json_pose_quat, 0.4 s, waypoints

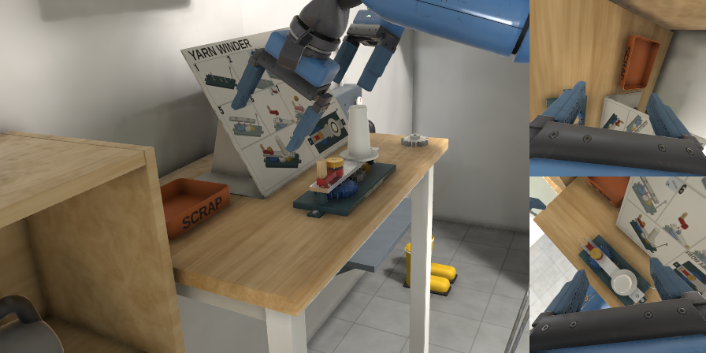R 463 22 192, 32 46 -83, 82 -58 0, 94. L 486 270 174, 54 6 -84, 84 1 55, 94. Base. Camera 79 903 357, 52 -79 -33, -85 -53 -8
{"right": {"position": [0.463, 0.022, 0.192], "rotation": [0.135, -0.849, -0.439, -0.260], "gripper": 0.094}, "left": {"position": [0.486, 0.270, 0.174], "rotation": [0.181, 0.668, 0.687, 0.221], "gripper": 0.094}, "base": [0.000, 0.000, 0.000]}

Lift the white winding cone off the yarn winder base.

{"right": {"position": [0.461, 0.019, 0.103], "rotation": [0.134, -0.846, -0.444, -0.262], "gripper": 0.062}}
